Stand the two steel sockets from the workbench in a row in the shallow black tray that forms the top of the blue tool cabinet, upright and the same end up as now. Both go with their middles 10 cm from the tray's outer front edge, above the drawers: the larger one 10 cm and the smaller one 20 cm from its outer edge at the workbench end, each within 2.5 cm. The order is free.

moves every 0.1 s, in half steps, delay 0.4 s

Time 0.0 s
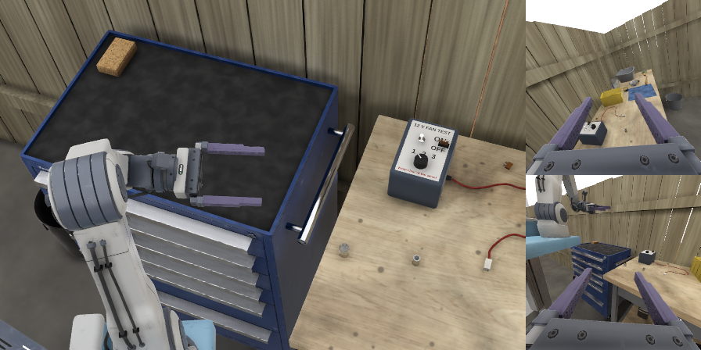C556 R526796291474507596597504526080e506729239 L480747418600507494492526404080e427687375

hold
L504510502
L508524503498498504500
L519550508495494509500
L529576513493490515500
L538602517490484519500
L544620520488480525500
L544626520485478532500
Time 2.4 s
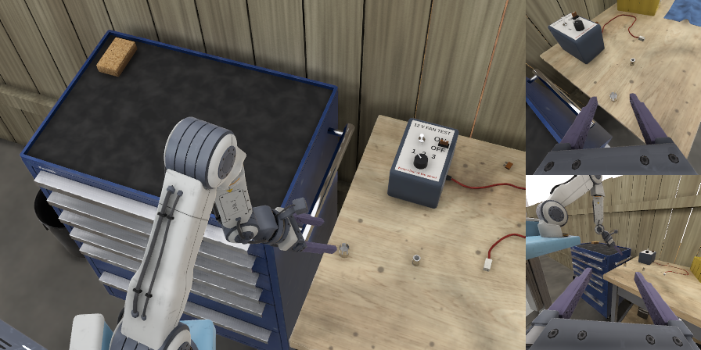C556 R526796291474507596597504526080e506729239 L508828432564573524535500406060e459708404

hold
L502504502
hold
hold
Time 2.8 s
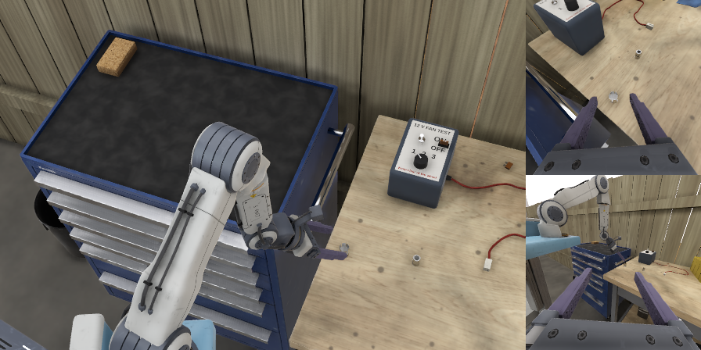C556 R526796291474507596597504526080e506729239 L513839433561575525538500407060e468718409

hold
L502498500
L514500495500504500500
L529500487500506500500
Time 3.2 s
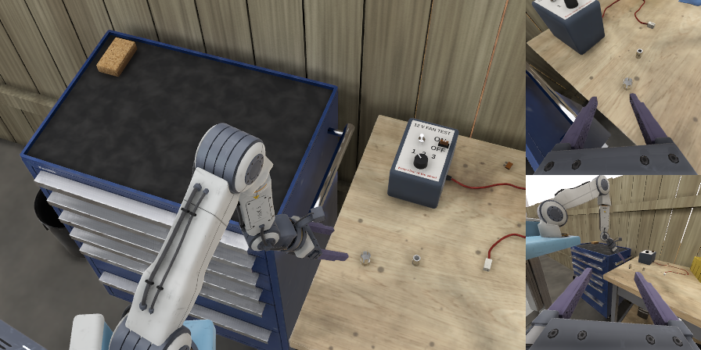C556 R526796291474507596597504526080e506729239 L513840434561575525538500407060e469720409

L550504477500512500500
L564508472500516500500
L562508474500516500500
L548508480500512500500
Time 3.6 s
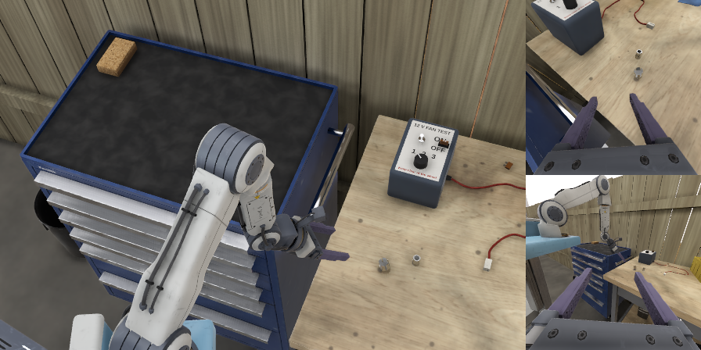C556 R526796291474507596597504526080e506729239 L514840433562575524537500407060e469720409

L529504487
hold
L504500500
hold
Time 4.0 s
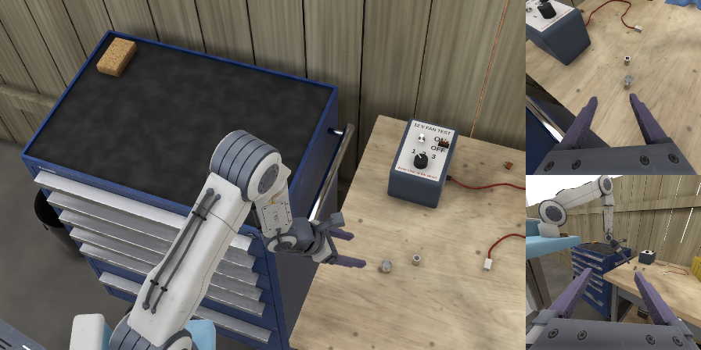C556 R526796291474507596597504526080e506729239 L524841429563575519529500404060e475721407

hold
L513496493500504500500
L527494485500506500500
L544492478502510500500
L550498475500510500500
L547516484500510500500
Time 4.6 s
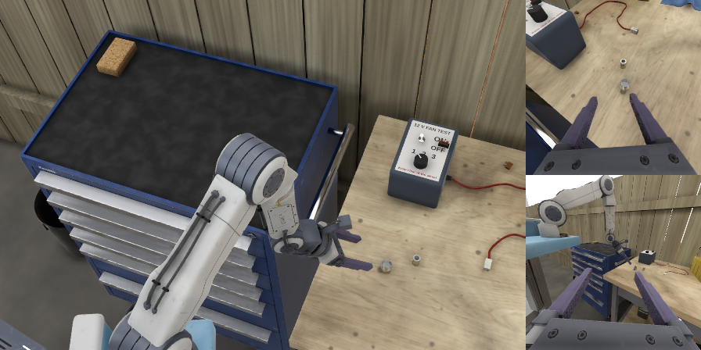C556 R526796291474507596597504526080e506729239 L527842428564575518528500404060e477722405

L539534492
L532548499500504500500
L526548504
L520542502
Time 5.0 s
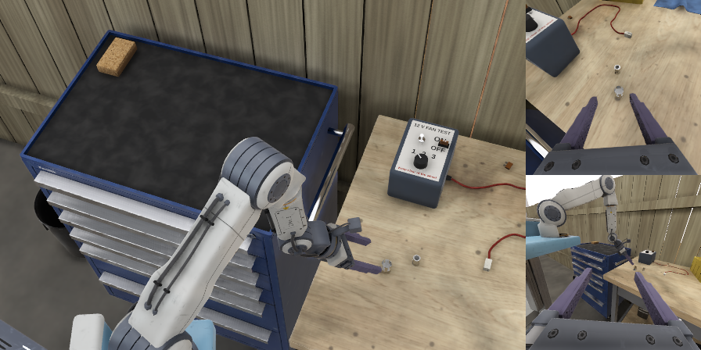C556 R526796291474507596597504526080e506729239 L533841425564575516523500403060e480722403

L514530503
L508516501
L504506502
hold
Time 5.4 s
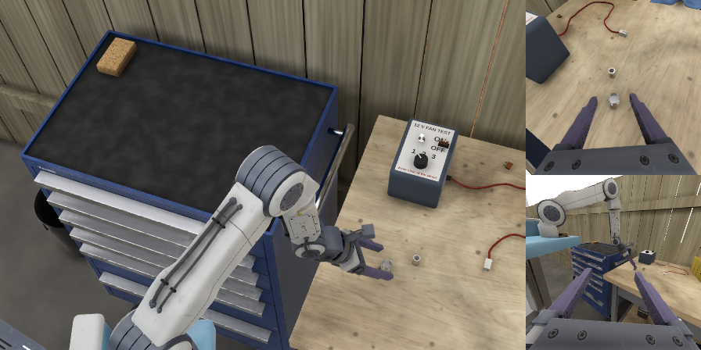C556 R526796291474507596597504526080e506729239 L539848424565575513520500402060e485729403

hold
hold
L498500500500500500460
L500500500500500500460
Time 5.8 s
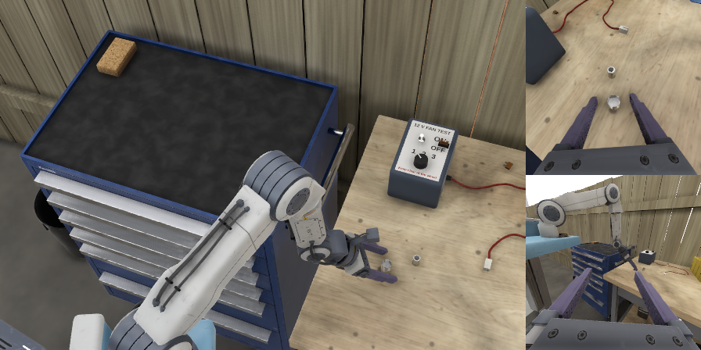C556 R526796291474507596597504526080e506729239 L541852425565575513520500402060e487733404

L500500500500500500460
L500500500500500500490
L500500500500500500490
L500500500500500500490
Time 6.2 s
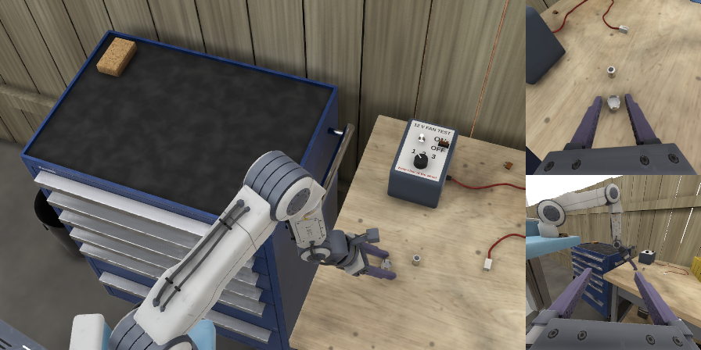C556 R526796291474507596597504526080e506729239 L541852425565575513520500402029e487733404

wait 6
L498482500
L494462503
L481432512500496500500
L464414523500492500500
L440410542500486500500
L417418556500480500500
